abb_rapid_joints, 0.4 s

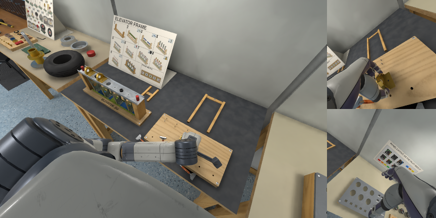R joints 117 89 -67 107 -86 103 -161, 392 -470 556, 0 0 -100, 100 0 0, 96, tips 15 -12 123, 21 106 124, 4 106 125, -13 107 122, -28 104 102. L joints 12 25 -55 121 -9 -91 65, 401 79 63, -1 0 -100, -99 -14 1, 26, tips 15 -18 124, 15 -75 125, 7 -44 66, -10 -40 59, -21 -40 53. Torso joints 854. Base. Camera 112 42 699, 51 34 -79, 56 -83 0
T_ROB_R: MoveAbsJ [117.4,88.9,-67.3,107.0,-86.3,102.6,-161.5], vmax, fine, tool0;
T_ROB_R: g_MoveTo 96.0;
T_ROB_R: Set_thumb [15.0,-12.0,123.1];
T_ROB_R: Set_index [21.1,105.6,124.2];
T_ROB_R: Set_middle [4.0,106.3,125.3];
T_ROB_R: Set_ring [-12.5,106.7,121.6];
T_ROB_R: Set_little [-28.1,104.4,102.2];
T_ROB_L: MoveAbsJ [11.7,25.0,-55.0,121.5,-9.4,-91.5,65.3], vmax, fine, tool0;
T_ROB_L: g_MoveTo 26.4;
T_ROB_L: Set_thumb [14.7,-17.7,124.1];
T_ROB_L: Set_index [15.3,-74.7,125.4];
T_ROB_L: Set_middle [6.7,-43.6,66.2];
T_ROB_L: Set_ring [-9.5,-39.7,58.6];
T_ROB_L: Set_little [-21.1,-40.0,52.8];
Set_torso [854.2];
Set_base [0.0,0.0,0.0];

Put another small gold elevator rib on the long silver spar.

T_ROB_R: MoveAbsJ [117.4,88.9,-67.3,107.0,-86.3,102.7,-161.4], vmax, fine, tool0;
T_ROB_L: MoveAbsJ [15.3,31.3,-46.9,131.4,1.2,-98.2,60.7], vmax, fine, tool0;
T_ROB_L: g_MoveTo 11.4;
T_ROB_L: Set_thumb [15.4,-30.3,122.2];
T_ROB_L: Set_index [16.4,-62.8,123.5];
T_ROB_L: Set_middle [6.7,-44.1,63.5];
T_ROB_L: Set_ring [-10.5,-41.4,56.8];
T_ROB_L: Set_little [-21.0,-40.9,51.6];
